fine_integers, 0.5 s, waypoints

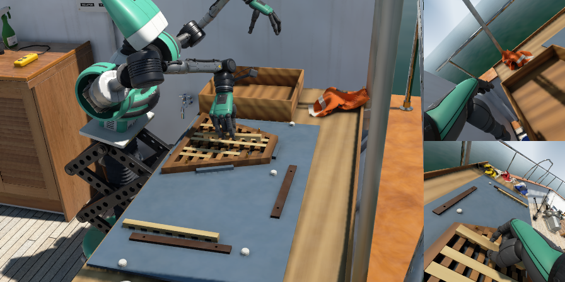R 502 -151 939, 19 0 -98, 1 -100 0, 0, tips 14 33 125, 21 61 126, 6 34 76, -13 62 122, -19 33 63. L 462 473 1101, 0 0 -100, -100 0 0, 96, tips 15 12 123, 21 -106 124, 4 -106 125, -12 -107 122, -28 -104 102. Base. Camera 923 -1483 1677, -31 82 -48, 95 32 -6
50182,-15060,93937,31273,186,2963,22,1436,3276,12453,2068,6148,12561,561,3449,7590,-1273,6244,12201,-1868,3345,6252,46206,47319,110068,22206,-22179,-29,9600,1511,1203,12308,2108,-10567,12423,402,-10621,12530,-1249,-10690,12154,-2809,-10438,10221,0,0,0

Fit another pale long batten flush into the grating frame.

44390,-4945,93940,31318,30,3204,0,1485,4014,12318,2101,5614,12455,563,3408,7649,-1255,6139,12147,-1851,3319,6286,46179,47303,110110,22204,-22181,-6,9600,1511,1203,12308,2108,-10567,12423,402,-10621,12530,-1249,-10690,12154,-2809,-10438,10221,-3,-4,2
